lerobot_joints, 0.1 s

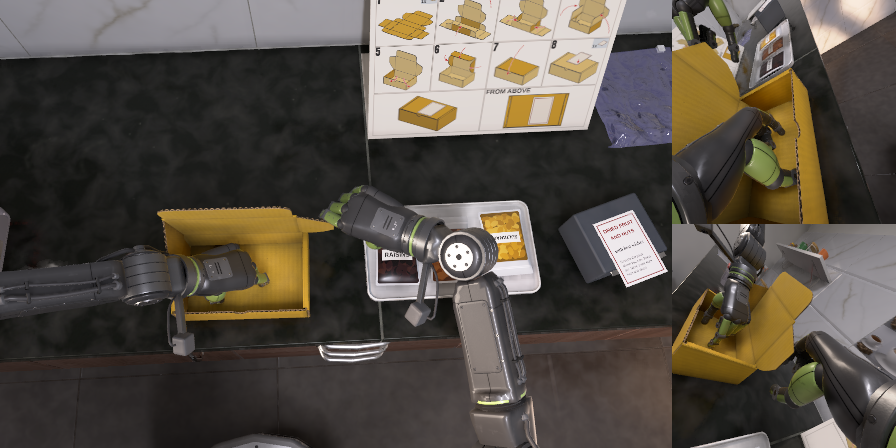R joints 52 32 -36 74 102 -62 -65, 597 -115 979, 28 44 -85, 17 85 50, 22, tips 15 21 125, 15 73 126, 6 43 74, -10 40 66, -21 39 60. L joints 99 29 -125 97 87 -22 10, 494 40 867, 1 0 -100, -50 87 0, 40, tips 15 -9 124, 16 -84 125, 7 -44 74, -10 -40 66, -21 -39 59. Torso joints 420. Base. Camera 296 -143 1842, 33 4 -94, 14 -99 1
{"right_j1.pos": 52.3, "right_j2.pos": 32.3, "right_j3.pos": -35.9, "right_j4.pos": 74.4, "right_j5.pos": 101.7, "right_j6.pos": -62.1, "right_j7.pos": -64.6, "right_grip.pos": 23, "right_thumb_x.pos": 14.6, "right_thumb_y.pos": 21.2, "right_thumb_z.pos": 124.6, "right_index_x.pos": 14.5, "right_index_y.pos": 73.0, "right_index_z.pos": 125.6, "right_middle_x.pos": 6.5, "right_middle_y.pos": 43.4, "right_middle_z.pos": 74.2, "right_ring_x.pos": -9.6, "right_ring_y.pos": 40.0, "right_ring_z.pos": 66.4, "right_little_x.pos": -21.5, "right_little_y.pos": 39.2, "right_little_z.pos": 59.9, "left_j1.pos": 99.0, "left_j2.pos": 28.6, "left_j3.pos": -124.8, "left_j4.pos": 96.8, "left_j5.pos": 87.2, "left_j6.pos": -22.0, "left_j7.pos": 10.3, "left_grip.pos": 41, "left_thumb_x.pos": 15.2, "left_thumb_y.pos": -9.4, "left_thumb_z.pos": 124.3, "left_index_x.pos": 15.5, "left_index_y.pos": -84.2, "left_index_z.pos": 125.3, "left_middle_x.pos": 6.6, "left_middle_y.pos": -43.7, "left_middle_z.pos": 74.2, "left_ring_x.pos": -9.6, "left_ring_y.pos": -40.3, "left_ring_z.pos": 65.7, "left_little_x.pos": -21.3, "left_little_y.pos": -38.7, "left_little_z.pos": 59.4, "t1.pos": 419.6, "forward.pos": 0.0, "left.pos": 0.0, "turn_left.pos": 0.0}

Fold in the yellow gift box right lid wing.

{"right_j1.pos": 47.0, "right_j2.pos": 36.5, "right_j3.pos": -35.9, "right_j4.pos": 86.2, "right_j5.pos": 96.0, "right_j6.pos": -52.6, "right_j7.pos": -51.8, "right_grip.pos": 23, "right_thumb_x.pos": 14.6, "right_thumb_y.pos": 21.2, "right_thumb_z.pos": 124.6, "right_index_x.pos": 15.3, "right_index_y.pos": 72.2, "right_index_z.pos": 124.9, "right_middle_x.pos": 6.4, "right_middle_y.pos": 43.5, "right_middle_z.pos": 74.4, "right_ring_x.pos": -9.6, "right_ring_y.pos": 40.0, "right_ring_z.pos": 66.4, "right_little_x.pos": -21.3, "right_little_y.pos": 39.2, "right_little_z.pos": 60.0, "left_j1.pos": 98.1, "left_j2.pos": 28.5, "left_j3.pos": -125.3, "left_j4.pos": 96.4, "left_j5.pos": 86.5, "left_j6.pos": -21.5, "left_j7.pos": 10.5, "left_grip.pos": 44, "left_thumb_x.pos": 15.1, "left_thumb_y.pos": -8.9, "left_thumb_z.pos": 124.6, "left_index_x.pos": 15.9, "left_index_y.pos": -89.7, "left_index_z.pos": 125.3, "left_middle_x.pos": 6.6, "left_middle_y.pos": -43.7, "left_middle_z.pos": 74.2, "left_ring_x.pos": -9.6, "left_ring_y.pos": -40.4, "left_ring_z.pos": 65.4, "left_little_x.pos": -21.2, "left_little_y.pos": -38.6, "left_little_z.pos": 59.3, "t1.pos": 418.5, "forward.pos": -0.1, "left.pos": 0.0, "turn_left.pos": 0.0}
